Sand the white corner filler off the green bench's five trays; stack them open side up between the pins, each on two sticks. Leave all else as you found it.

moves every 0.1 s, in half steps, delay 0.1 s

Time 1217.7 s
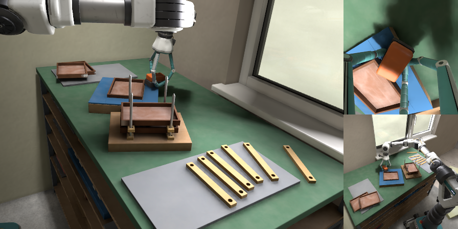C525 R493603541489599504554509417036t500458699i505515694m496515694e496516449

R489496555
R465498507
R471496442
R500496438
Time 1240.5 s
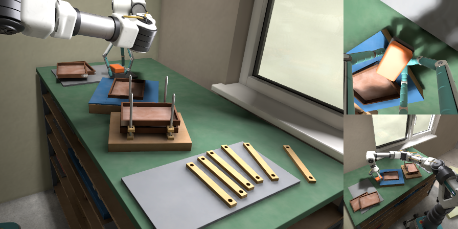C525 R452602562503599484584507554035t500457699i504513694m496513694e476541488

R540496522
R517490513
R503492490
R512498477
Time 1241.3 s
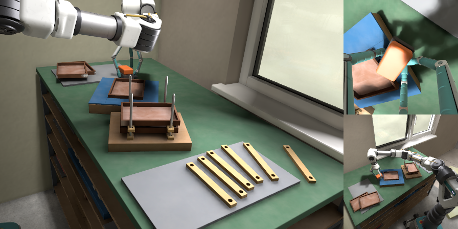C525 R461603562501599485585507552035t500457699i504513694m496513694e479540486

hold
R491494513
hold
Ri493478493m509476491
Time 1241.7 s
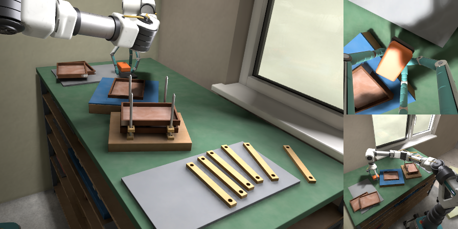C525 R457602571496600492589507546035t500457699i504513694m496513694e476541489

hold
R487496489496494496500
R465494471487482491500
R454494452483476489500
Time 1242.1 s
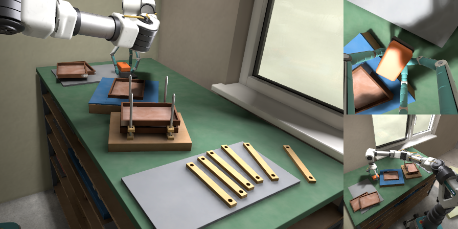C525 R457602571497600492588507546035t500457699i505513694m496513694e476541489

R458494434485480491500
R498496438492488497500
R559502461
R560504499498498500500
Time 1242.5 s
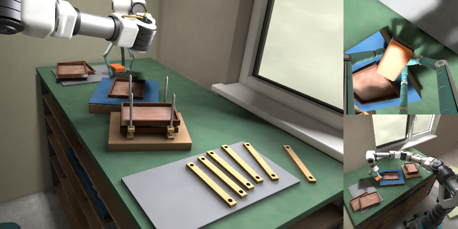C525 R452602562503599484583506555034t500457699i505513694m496513694e476541488

R506500528
R454494522
R439490491e491500511
R485494467
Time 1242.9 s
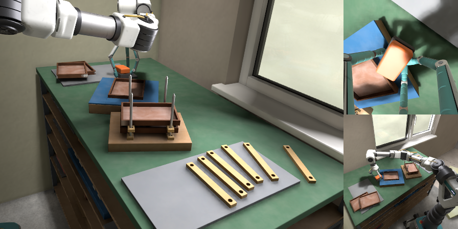C525 R455602564503599483583507556035t500457699i505513694m496513694e475540490

R553500469
R560502499
R506500528
R454494522
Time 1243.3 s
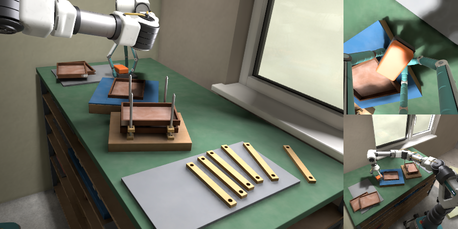C525 R458602561503599484583507556035t500457699i505513694m496513694e478539486

R439490489
R485494467
R553500469m508476493
R558500501
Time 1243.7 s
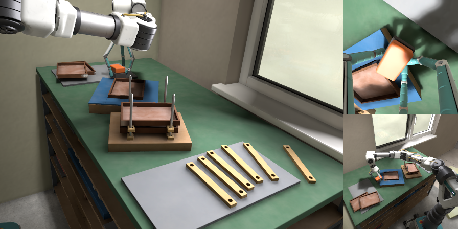C525 R452602562504598483582507556035t500457699i505513694m496513694e476540488

R506500528
R454494522
R439490489
R485494467
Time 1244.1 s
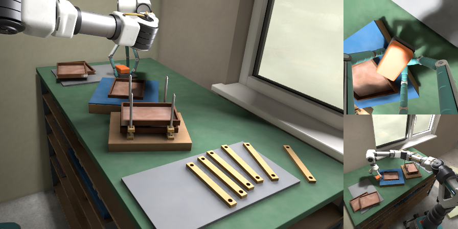C525 R455602564503599483583507556035t500457699i505513694m496513694e476539490

R555500469
R560502501
R506500528
R454494522
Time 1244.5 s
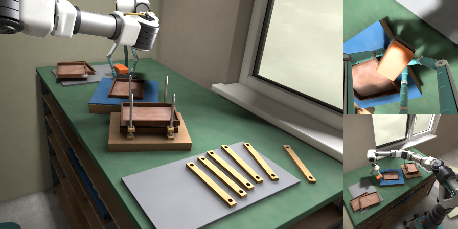C525 R458602561503599484583507556035t500457699i505513694m496513694e478539486

R439490489
R485494467
R553500469
R558502501
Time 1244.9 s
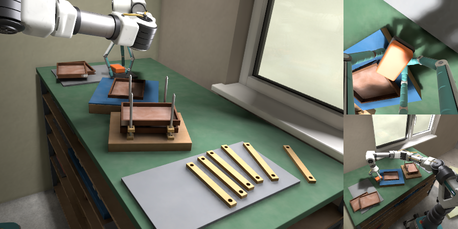C525 R452602562504598483582507556035t500457699i505513694m496513694e476540488

R506500528i491477492m507476492
R454494522
R439490489
R485494467
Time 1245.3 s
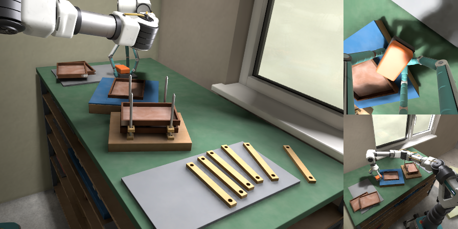C525 R455602564503599483583507556035t500456699i505513694m496513694e476539490

R555500469
R568502498
R528500522
R482494518
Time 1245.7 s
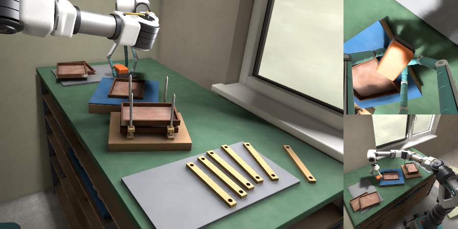C525 R458602561503599484583507556035t500456699i505513694m496513694e478539486

R460490498
R486494477
R526502472
R531502491
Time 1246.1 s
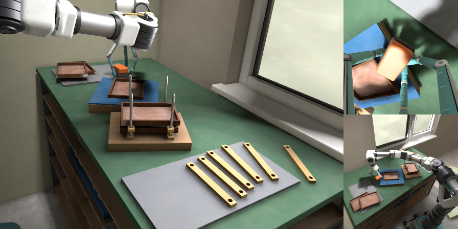C525 R455602562503598483582507556034t500456699i505513694m496513694e477539488

R504498518
R478494518
R466490499
R490494479
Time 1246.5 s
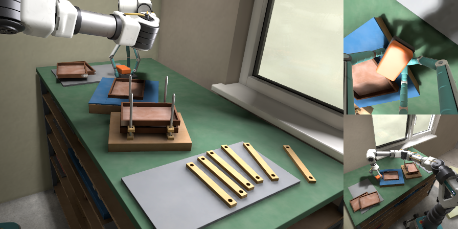C525 R457602563503599483582507556034t500456699i505513694m496513694e477539488

R526502474
R532502493
R504498518
R478494518
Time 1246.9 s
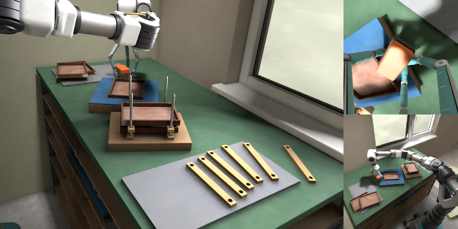C525 R458602561503599484583507556035t500456699i505513694m496513694e478539486

R466490497
R490494479i492477492m506477493
R528500471
R536502503504506504500
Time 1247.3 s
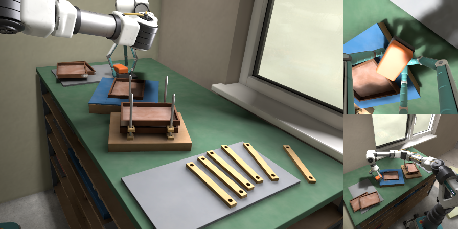C525 R455602562503598483582507556034t500456699i505513694m496513694e477539488

R516500549513518507500
R494496567517522509500
R485492554515518507500
hold
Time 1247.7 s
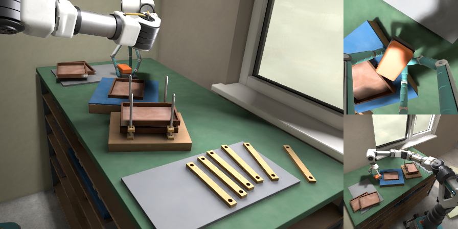C525 R459603567499599488586507550035t500456699i505513694m496513694e477539488

R495494507
hold
hold
R498496498
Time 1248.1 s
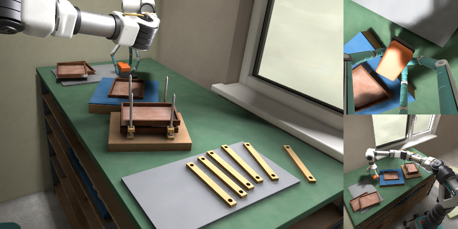C525 R457602571497600492588506547035t500456699i505513694m496513694e476539489

hold
R487494487496494496500
R465494473485482493500
R454494454481476490500
R456494436485480491500
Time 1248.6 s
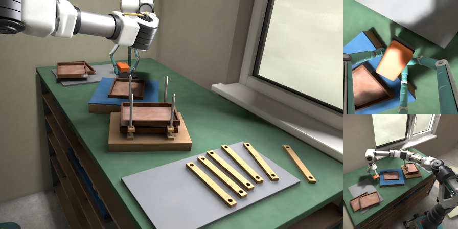C525 R456602569499599489587506550035t500456699i505513694m496513694e475539490

R499498440491488495500
R559502463
R560504499
R506500528
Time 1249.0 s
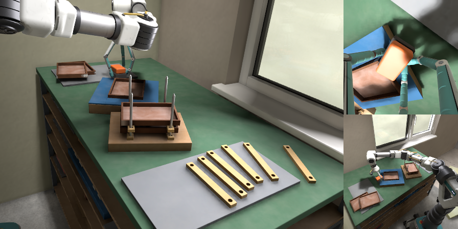C525 R454602561504599483582506557035t500457699i505513694m497513694e477539488

R454492522
R439488489
R485494467
R553500469
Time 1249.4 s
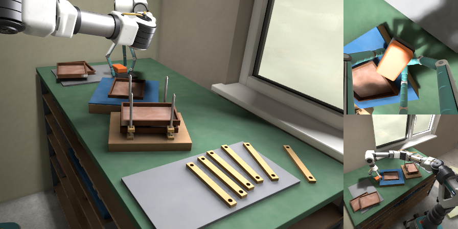C525 R452602564504598482582507557035t500456699i505513694m497513694e475539491

R560502501500500500500
R506500528
R454494522
R439490489
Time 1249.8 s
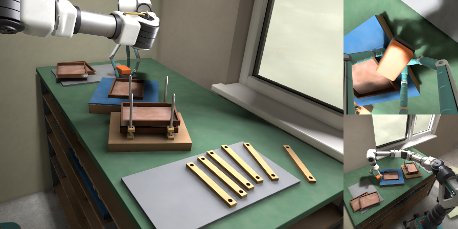C525 R458603562504598482582507557035t500456699i505513694m496513694e477539488

R485494467
R553500469
R560502501
R506500528m505477494
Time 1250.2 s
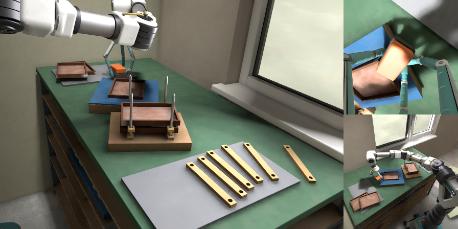C525 R454602561504598483582506557035t500457699i505513694m497513694e477539488

R454494522
R439490489
R485494467
R553500469
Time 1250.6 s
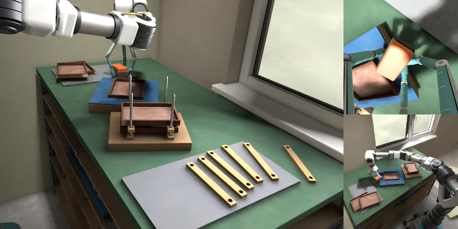C525 R452602564504598482582507557035t500456699i505513694m497513694e475539491

R568502498
R528500522
R482494518
R459490496
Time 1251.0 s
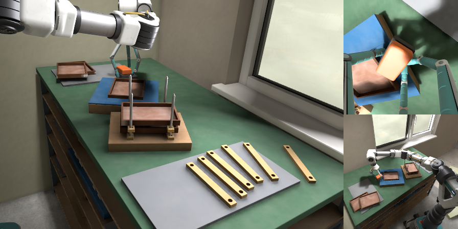C525 R459603562504598482582507557035t500456699i505513694m496513694e477538488

R486494475
R526500472
R532502493
R504498518
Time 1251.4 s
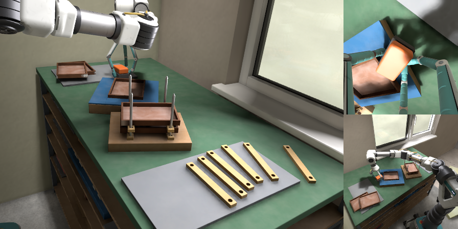C525 R456602561504598483582506557035t500457699i505513694m497513694e477539487

R478494518
R466490499
R488496479
R524502474
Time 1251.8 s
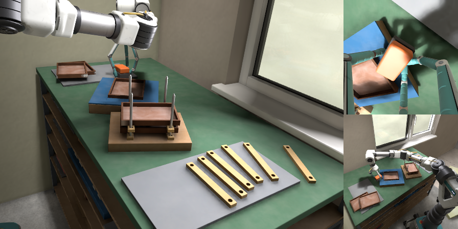C525 R456602563504598482582507557035t500456699i505513694m496513694e476539490

R532502503504506504500
R516498549513518509500
R494494567517522511500
R487490555
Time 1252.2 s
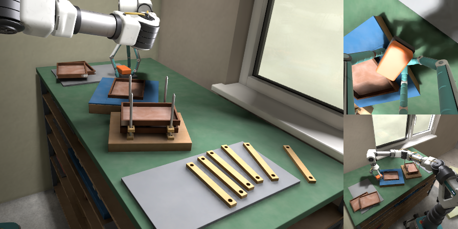C525 R459603563502599484584507555035t500456699i505513694m496513694e477539488

hold
hold
R498496498502502500500
hold
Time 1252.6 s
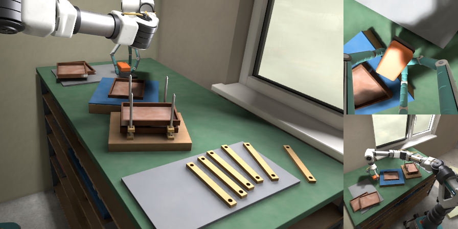C525 R457602571498599490587507549035t500456699i505513694m496513694e475539490

hold
hold
R506494475491488495500
R512494455483478489500
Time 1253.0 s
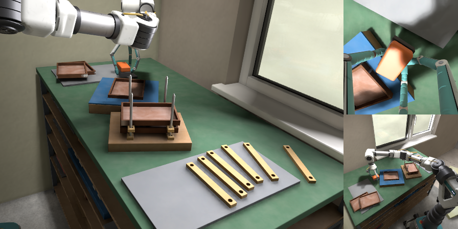C525 R457602571498599490587507548035t500456699i505513694m496513694e475539490

R509494443483478489500t500536491i491476492m504478494
R503494446487484493500
R518500458
R534504475
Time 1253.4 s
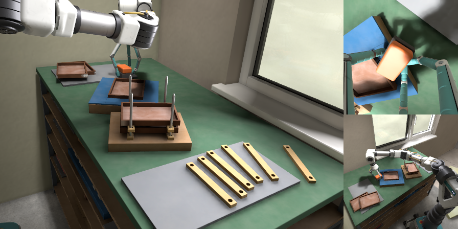C525 R459602562505598482582507557035t500456698i505513694m496513694e477538489

R518502504
R490496519
R471492509
R473492488
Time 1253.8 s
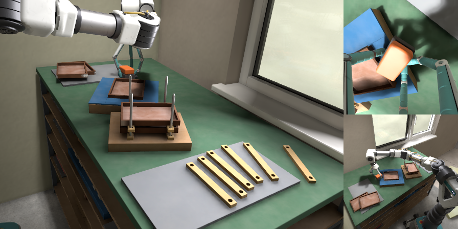C525 R461602563504598481581508558035t500456698i505513694m496513694e477538488

R504498476
R528502479502502500500
R523502506506508503500
R500500526511516507500
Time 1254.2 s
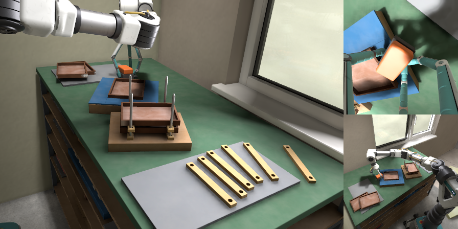C525 R461602561505598482582507557035t500456698i505513694m496513694e478538487

R478494546517522511500
R467492553519524510500
R472492541515518507500e487516511
R484494522
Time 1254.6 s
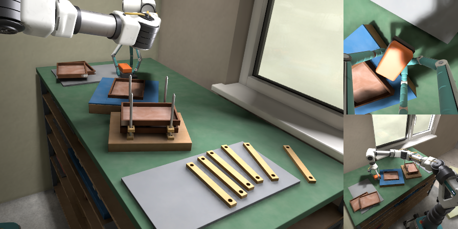C525 R458602569498599490588507548035t500456698i505513694m496513694e477539488

hold
hold
hold
hold
R493484487500494500500
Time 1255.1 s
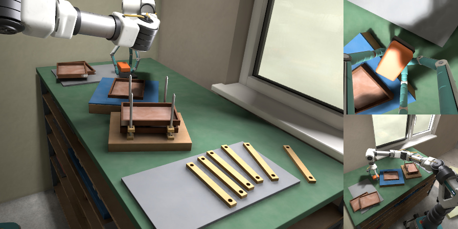C525 R457602571497600492589506546035t500456698i505513694m496513694e476540489

R484474473502488500500
R472466454502480498500
R458468437502472498500
R449474422502464496500
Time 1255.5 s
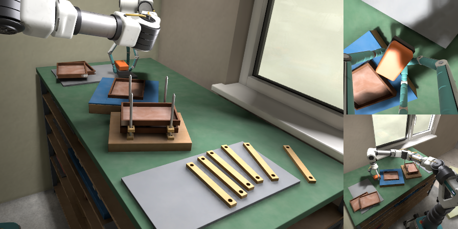C525 R455599567498600493585505552035t500456698i505513694m496513694e478539487

R440482415500458496500
R438490409500456496500
R435496407500456498500
R437500407500458498500
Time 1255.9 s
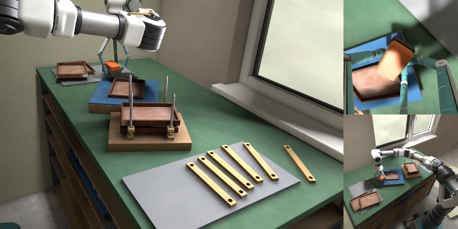C525 R446597553502600494571503570035t500456698i505513694m496513694e483537480

R442502409500458498500
R452510414500460496500
R467518423500462496500
R484524439500470498500
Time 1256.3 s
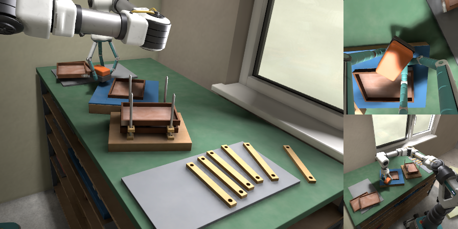C525 R437598539506600496552501585035t500456698i505513694m496513694e487535473

R498524456500480500500
R504518474
hold
R499502494498498500500
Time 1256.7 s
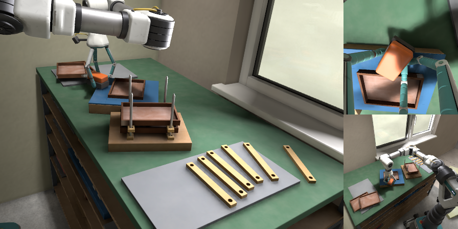C525 R436602532507600497542500591035t500456698i505513694m496513694e490533468

Rm503478495
hold
hold
R497496532497504492500
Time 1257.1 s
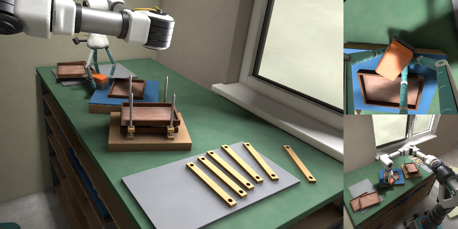C525 R437602532507600496542501591034t500456698i505513694m496513694e490533468

R494494569495510486500
R489496597492512481500
R489496601492514479500e429536605
R507494576e454504570
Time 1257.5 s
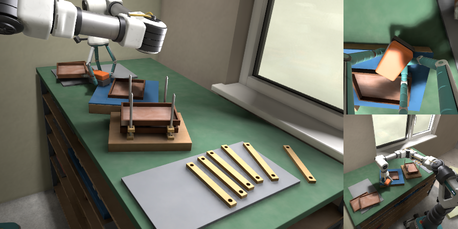C525 R436602543513599492546501589034t500456698i505513694m496513694e484539478

R526492542499506490500
R529498485
R517502448502500498500
R493500466
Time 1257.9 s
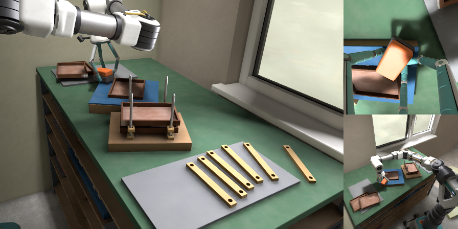C525 R439602549518598490549500587034t500456698i506512694m497512694e479539486

R477496510t500536492i484483491m512483492
R487492537
R509494531i486482491m514482491
R521498484
